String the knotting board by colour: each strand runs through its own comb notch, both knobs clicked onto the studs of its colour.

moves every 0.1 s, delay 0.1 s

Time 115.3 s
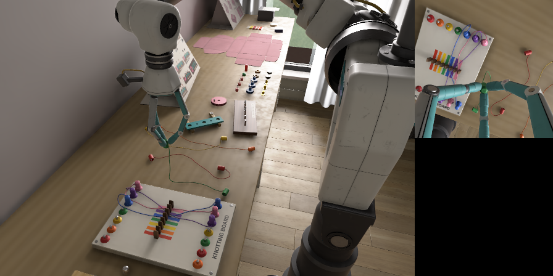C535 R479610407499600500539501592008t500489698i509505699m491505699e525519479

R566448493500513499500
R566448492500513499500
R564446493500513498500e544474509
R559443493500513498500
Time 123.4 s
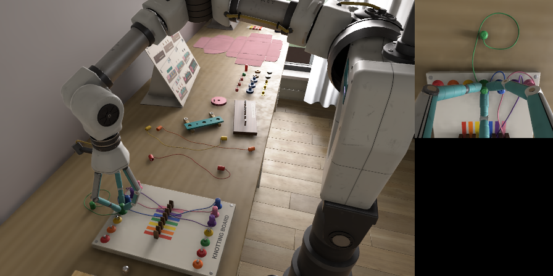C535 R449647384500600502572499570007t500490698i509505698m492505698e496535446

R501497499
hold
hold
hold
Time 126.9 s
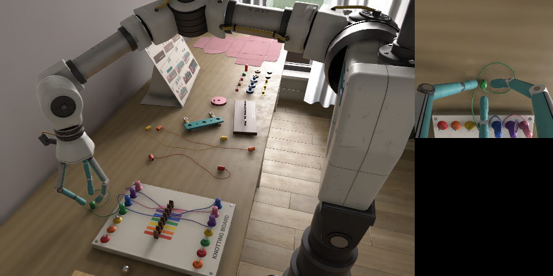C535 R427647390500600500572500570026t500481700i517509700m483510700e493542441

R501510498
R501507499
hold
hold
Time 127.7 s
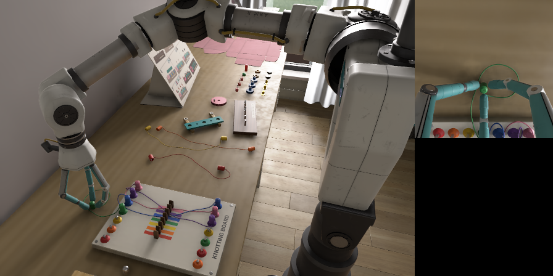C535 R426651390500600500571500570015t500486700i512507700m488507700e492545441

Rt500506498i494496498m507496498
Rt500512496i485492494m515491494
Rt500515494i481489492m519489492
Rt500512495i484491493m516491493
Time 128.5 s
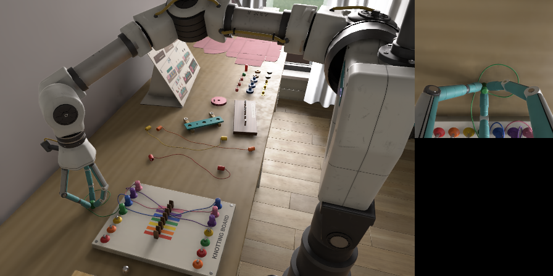C535 R427651390500600500571500570009t500490699i509506700m491506700e492545441

R513469496
R525467494i485491494m515491493
R539472491
R552482488t500511496i486491494m515491494
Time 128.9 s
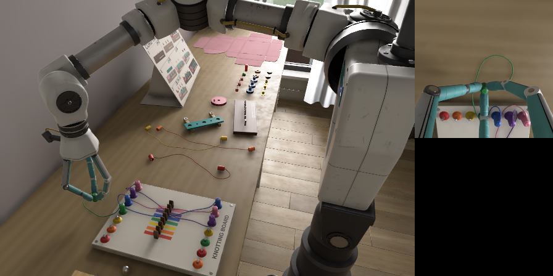C535 R431642389499600500572500570008t500490699i509506700m491506700e494539443

R559490485
R561495482t500512496i485491494e511479513
R562499480m516491493e509479508
R561501479e507482505
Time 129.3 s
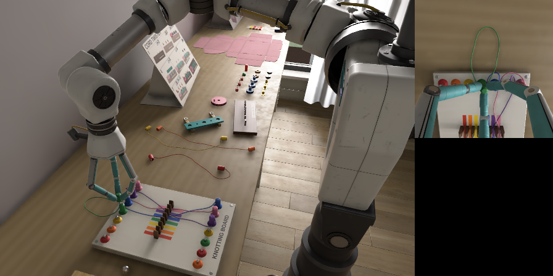C535 R449639385499600500571501570008t500490699i509506700m491506700e498531450

R561501478
R560502479m515491494
R556501479
R548501482
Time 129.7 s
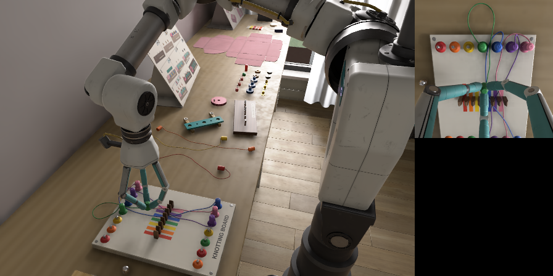C535 R468640379499600500572500570008t500490699i509506700m491506700e500525450

R537501486
R525500490
hold
Rt500511496i486492494m514491494
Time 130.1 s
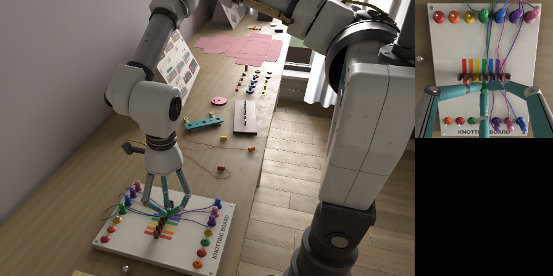C535 R480640375499600500572500570008t500490699i509506700m491506700e500522448

hold
R502500499
Rt500512496i485491493m515491493
hold
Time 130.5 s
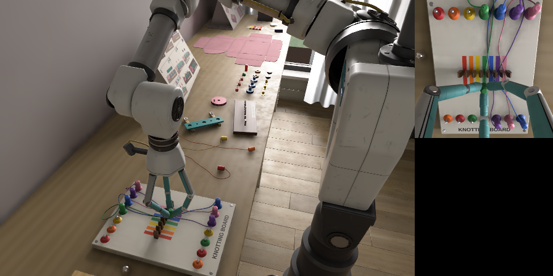C535 R481640374500600500572500570009t500490699i509506700m491506700e500522448

R502503498t500516494i480488491m520488491
R505508496t500517494i479487491m521487490
R508514494i479487490m522487490
R509517494e494507491
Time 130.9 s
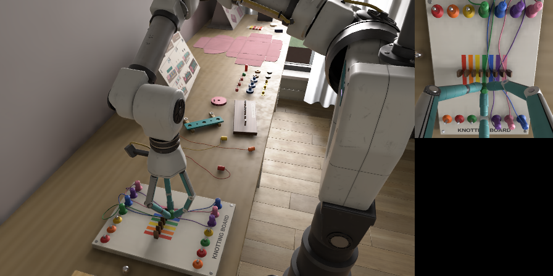C535 R482642374500600500571500570008t500490699i509506699m491506700e499523448

R511516493
R514511493
R517504491
R518498488
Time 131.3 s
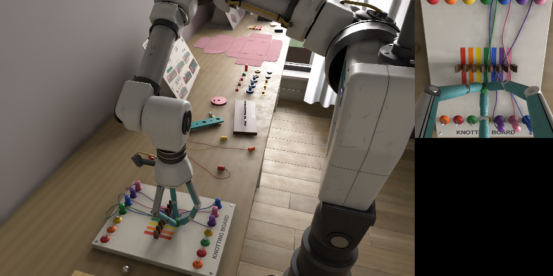C535 R485647372500600500571500570008t500490699i509506699m491506700e498524445

R522493483501500499500
R528489477
R532489474501500498500
R532491475501500498500
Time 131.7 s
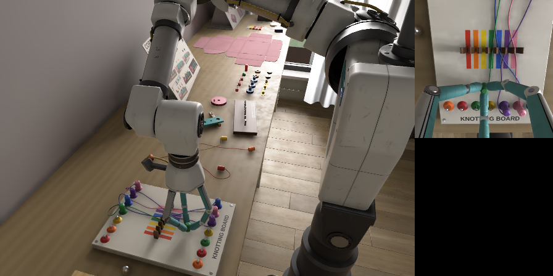C535 R493645367501600501572499570008t500490699i509506699m491506700e496523441

R527495481501500498500
R519498487501500498500
R512499492
hold
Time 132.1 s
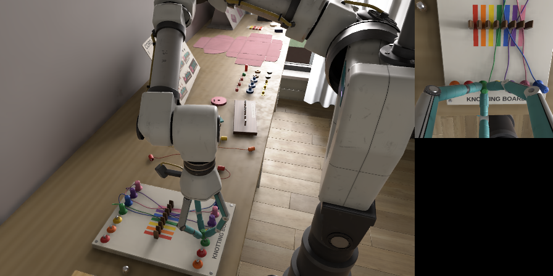C535 R501643362502600502571497570008t500490699i509506699m491506700e495522434

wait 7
R501500499
hold
hold
R501501499t500523490i471483485m529483485
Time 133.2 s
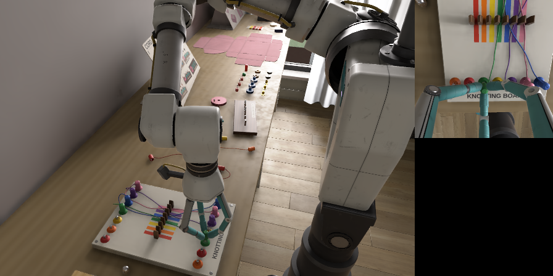C535 R502643361503600502571496570008t500490699i509506699m491506700e494522433

R500502499t500524490i470482484m531482484
R500503499i469482484
R500504498t500524490m531481483
R501505498
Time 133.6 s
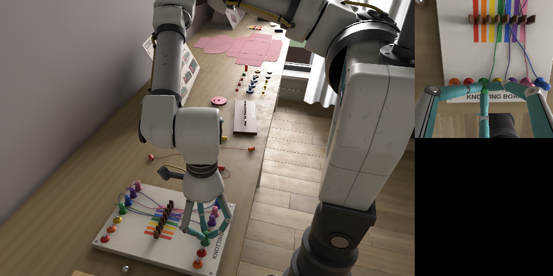C535 R502644361503600502571496570007t500491699i509506699m491506700e494522433

R501506499
R501508500
R500509500
R500511500e498505497
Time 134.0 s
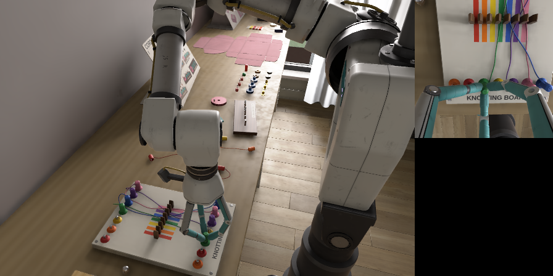C535 R502645361503600502571497570007t500491698i509506699m491506699e494523433

R501513500
R501515501
R501514501501500499500
R501514501
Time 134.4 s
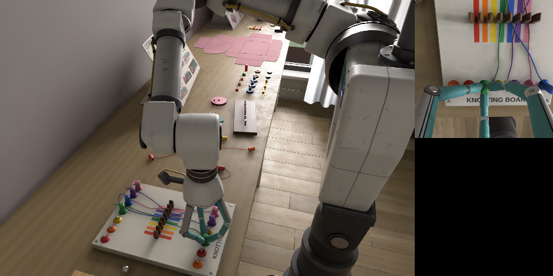C535 R502647361503600502571497570007t500491698i509506699m492506699e493524432

hold
R501509501
R502504500
R502500500
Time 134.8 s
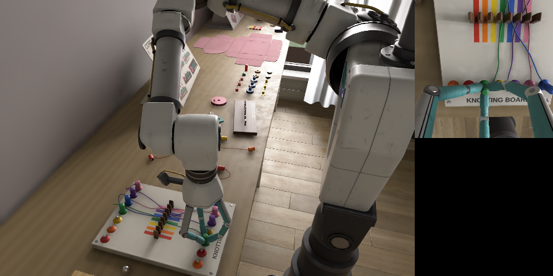C535 R502647361503600502571496570007t500491698i509506698m492506698e493524432

R502498500
R502498500
hold
hold
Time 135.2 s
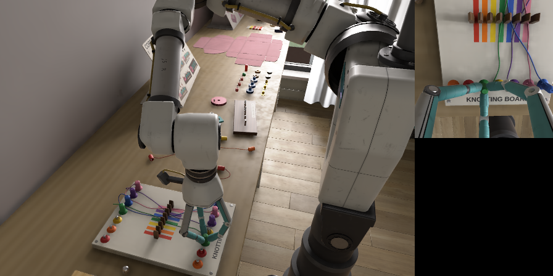C535 R502647361504600502571496570007t500491698i509506699m491505699e493524432

R501500499t500524490m530482484
Rt500517493i478486489m522487489
Rt500503499i493495497m507496497
R501499500t500494501i504502500m496502500
R501496499t500493501i505503501m494503501
R500491499
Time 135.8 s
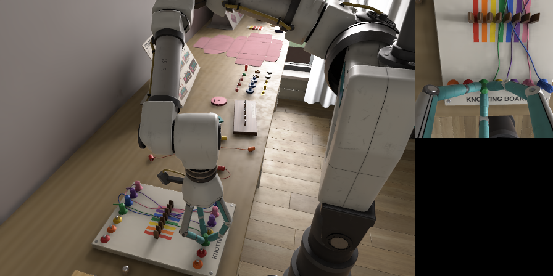C535 R502647361504600503571496570011t500488699i510506699m490506699e493524432

R499484500503503499500t500494501i505503501m495503501
R497478503507506497500t500497500
R492475515510509496500i502501500m498501500
R485475530511510496500
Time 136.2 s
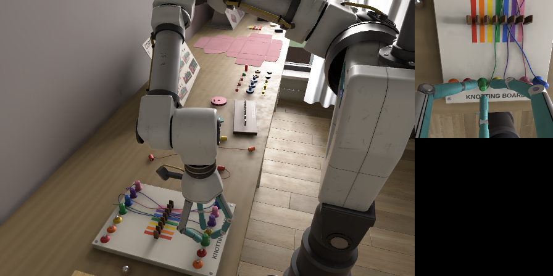C535 R502643362505600505573493568026t500481700i516510700m484509700e494521432

R478482548512510496500
R472490562512510496500e513491529
R469495569512510496500
R468498572513510496500
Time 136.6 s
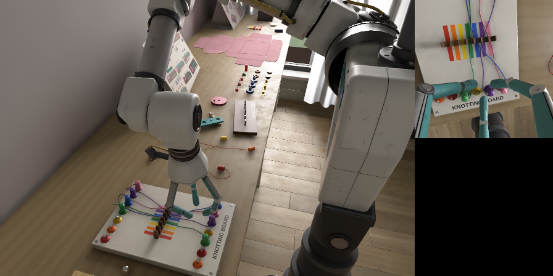C535 R496636375510598516579482558026t500481699i517510700m483510700e497517438

R468499573513509497500
R468500573513509497500
R467500573513509498500e509514528
R467500573513509498500e509526534
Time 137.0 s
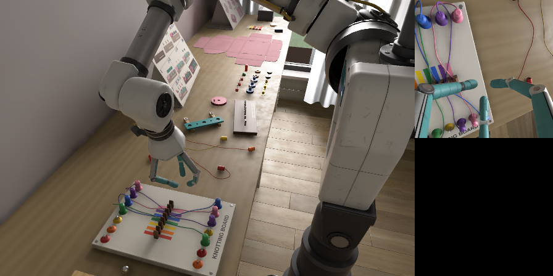C535 R485636399516595528584472546026t500481699i517510700m483510700e501517447

R468500574514509498500e508527531
R468500575514509499500e508529529
R468499574514509499500e505522519
R468500573514509499500e502517511
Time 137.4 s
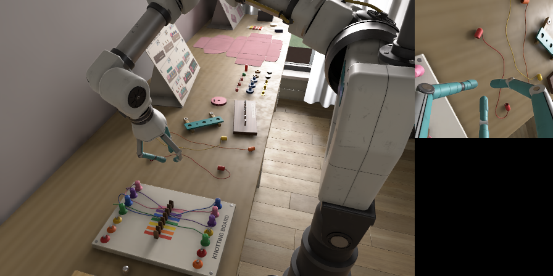C535 R474636424522590539587464533026t500481699i517510700m483510700e504524457

R467500574515508499500e500522510
R467500574515508500500e500523507
R468500574515508500500
R468499574515508501500
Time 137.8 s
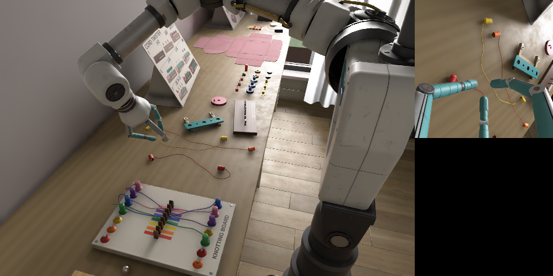C535 R463636448527583549589459519026t500481699i517510700m483510700e504531461

R469501572515507501500
R469503569515506501500e490530492
R475513557515506501500e488538488
R481522544515506501500
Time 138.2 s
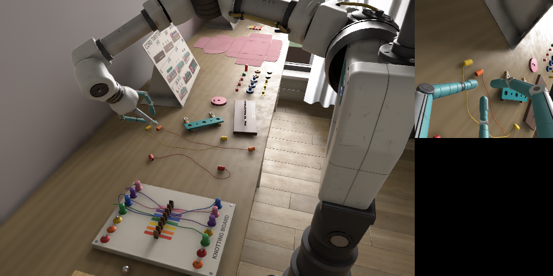C535 R453636472532574559591458504026t500481699i517510700m483510700e502538459

R488526525515506502500
R493523511514505502500
R498515503511504502500
hold
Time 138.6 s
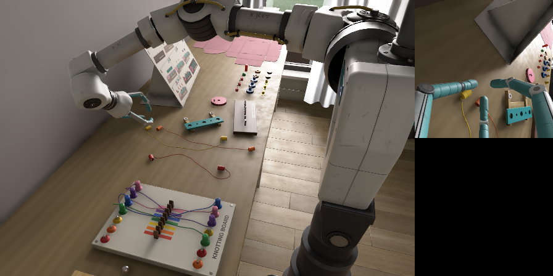C535 R448643484536565567591459491026t500481699i517510700m483510700e498550453

R501502499
R501500499501500500500
hold
hold
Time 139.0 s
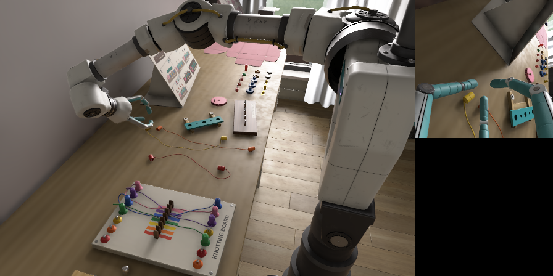C535 R448645485536562570591461487026t500481699i517510700m483510700e496553450

R499507493500503500500
R498515489500506500500
R497519488500508500500
R497517491500509500500
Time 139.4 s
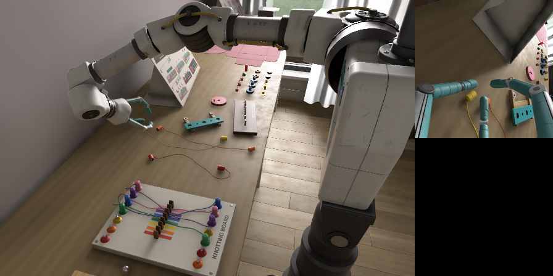C535 R448647483538561569591461485026t500481699i517510700m483510700e495556448

R499512494500508500500
R500508497500507500500t500502500i497498500m503498500
R501505498t500505500i495497500m505497500
R501503499i495497500m505497500
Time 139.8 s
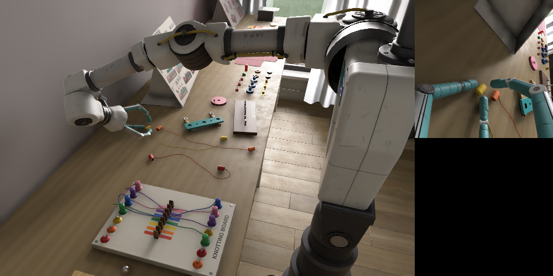C535 R447652481545561565589460476025t500481699i516509700m484509700e493564441

R501502499t500505500i496498500m504498500
Rt500502500i496498499m504498499
R501501499t500506498i491495496m509494496
R502501499499500501500t500507498i491494496m510493496
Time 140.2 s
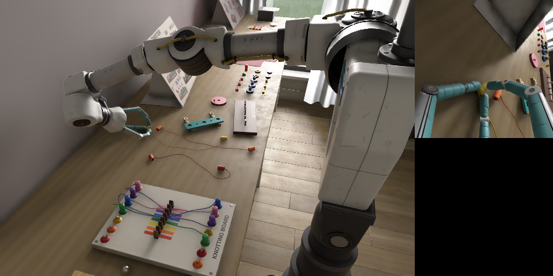C535 R447653481546561564588461475013t500487699i510506700m488508700e493566439

R503498501494500505500t500506498
R505495503487500510500
R507493505482500513500
R508492507479500515500
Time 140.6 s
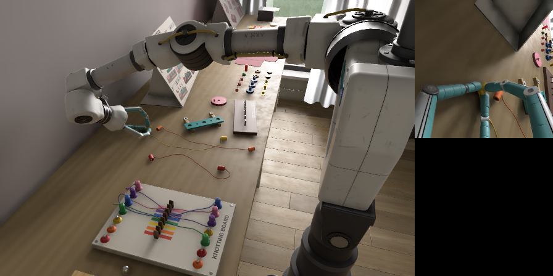C535 R447653481543566561590463476009t500488699i507504698m490508699e495562445

R508492507479501516500
R508493508478501516500
R508494508478501516500
R509494508478500516500
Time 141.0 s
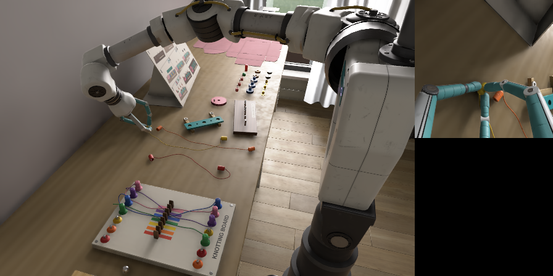C535 R448652483531584544595474483009t500488699i507503698m490508699e505551465

R509495509479500516500
R509497509479500516500
R509498510479500516500i495498499
R510500510478500516500
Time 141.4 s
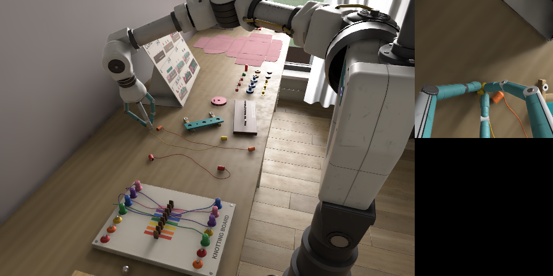C535 R449651484516596523598487488008t500488699i506503697m490507699e520548481

R510501510478500516500
R510502510478500515500
R510504510479500515500
R510505510480500515500t500504499i496499499m506495498
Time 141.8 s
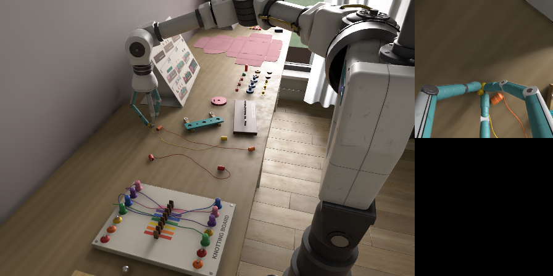C535 R450651486499600499599501490008t500488699i506503698m490507699e536551492

R508504507486500511500t500501500i499500500m502498500
R506503504t500499500i501500500m499500500
Rt500499500i501501500m499501500
R501501498t500499500i502501500m498501500
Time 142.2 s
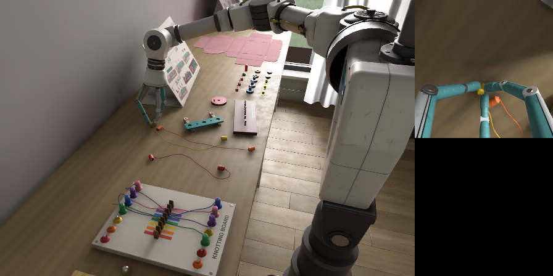C535 R452652488486597482599512489010t500486699i506503698m490507699e548556498

Rt500498500i503502500m498502500
Rt500497500i503502500m497502500
Ri505503500m497501500
Ri505503501
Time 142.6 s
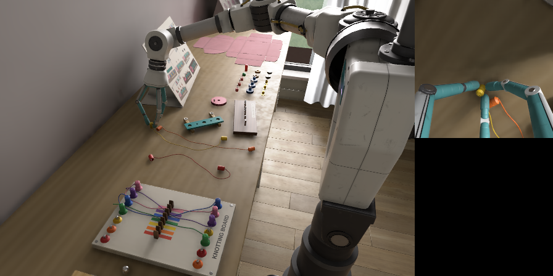C535 R452653488486597481599512489016t500484699i509505698m487509699e548557498

Ri505503501
Rm499500500
R499497496505500496500t500499501
R497496493510500492500
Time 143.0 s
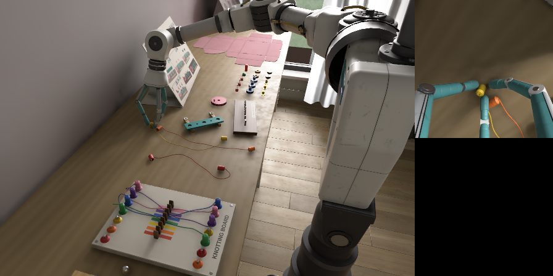C535 R452653488486597481599512489022t500483699i515508699m485510699e548557498

R494495491515500489500
R494495491516500488500
R496495493513500491500m500499500
hold
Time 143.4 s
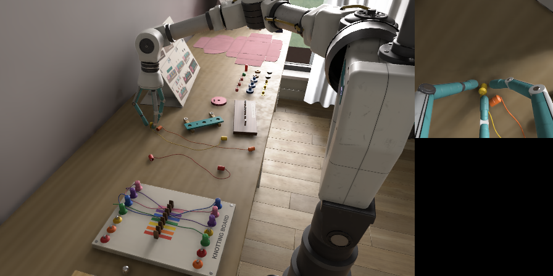C535 R451652486495600493599504490024t500482700i515509699m484510700e540553494

hold
hold
hold
hold
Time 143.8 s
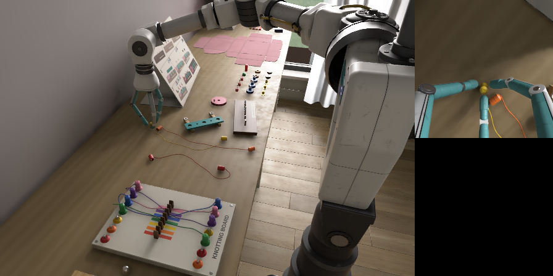C535 R451651486500600500599500490023t500482700i515509699m484509699e536552492

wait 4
R501498498t500503499i497499499m503498499
Rt500508497i492495497m509495497
Rt500505500i497498500m504498500
R501498498i499499501m502499501
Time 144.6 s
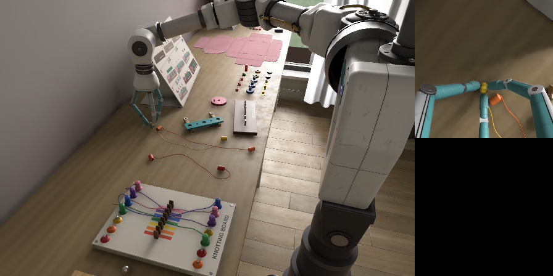C535 R451651486500600500599500490012t500487698i511506697m490506698e536552492

Rt500501500i499499500m502499500
Rt500509497i489494496m512493496
Rt500515494i481489492m519489492
R501498499t500515494i480489492m519489491
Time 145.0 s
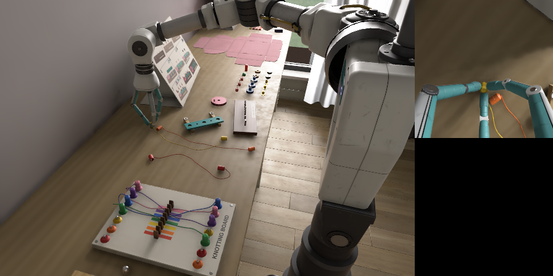C535 R451651486500600500599500490009t500489699i510505698m491505699e536551492

R501497499
R501495499500499500500t500514495
R501491498500496500500
R503485496500491500500
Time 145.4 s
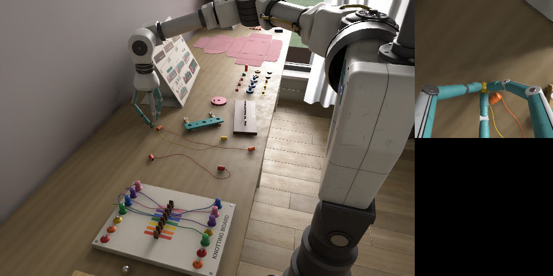C535 R451651486500600500600500490008t500490698i509506698m491505698e536551493

R507475491500488500500
R514466485500486500500
R525458473500486500500
R535454461500486500500
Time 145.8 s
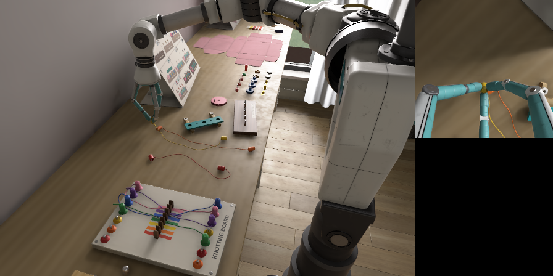C535 R453643483500600500600500503008t500490698i509506698m491505698e539548494

R542452453500486500500
R546452449500486500500
R549452449500486499500
R551452453500486499500e531481507
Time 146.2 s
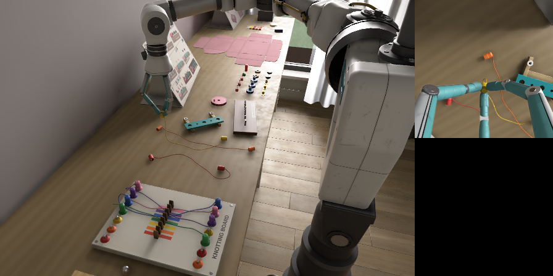C535 R466628469499600500598501519008t500490698i509506698m491505698e549542498

R554449464500486499500e537482508
R557446478500485499500e546484509
R560444493499485499500
R561444505499485499500
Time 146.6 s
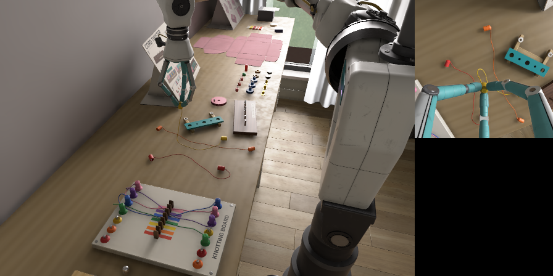C535 R484612459499600501594501534008t500490698i509506698m491505698e560535501

R561443512499486499500
R560443514500486498500
R557440515500486498500
R553438513500486498500
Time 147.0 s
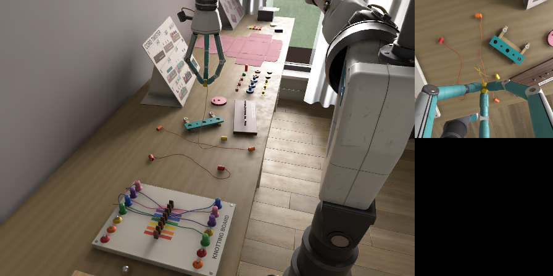C535 R503595463499600500587501548008t500490698i509506698m491505698e579535503

R542437510500485499500
R530439506500485499500e517491497
R517447503500485499500
R508457501501486499500
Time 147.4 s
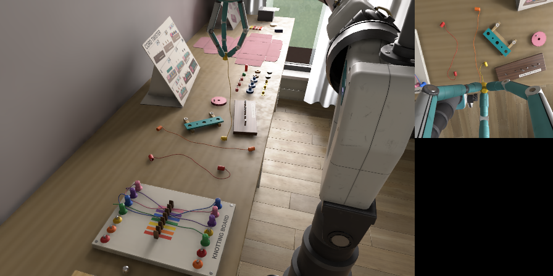C535 R516575467499600500578501562008t500490698i509506698m491505698e590535503

R503472499
hold
R501493498500498500500
hold
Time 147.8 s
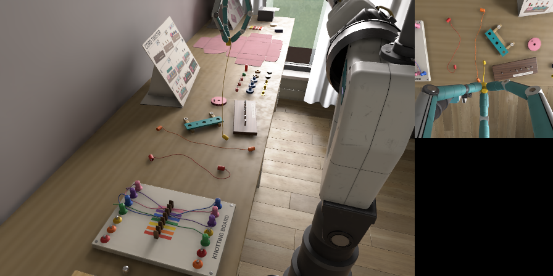C535 R517567467500600500572500570008t500490698i509506698m491505698e589531502

hold
hold
hold
hold
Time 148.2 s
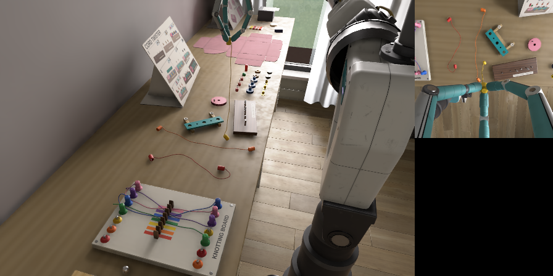C535 R517566467500600500571500570008t500490698i509506698m491505698e589531502

R492489491
R484478484
R477469477
R475465474
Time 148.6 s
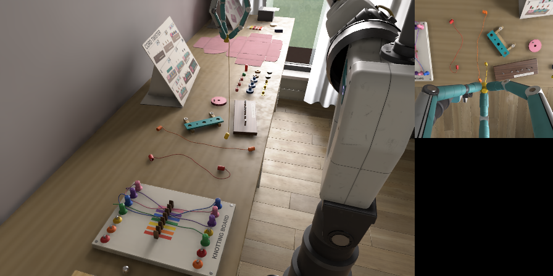C535 R514563465499600500571500570008t500490698i509506698m491505698e586529502

R475464473e469470490
R473466472e473465487
R466475467e468465484
R459485460e460469482
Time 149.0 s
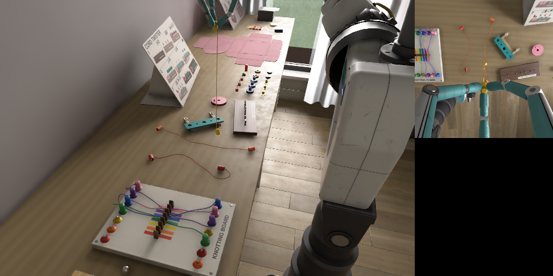C535 R506552457500600500571500570008t500490698i509506698m491505698e575518499

R453494454e453474480
R449498451e449477478
R449499451e448480475
R449499450e448483473
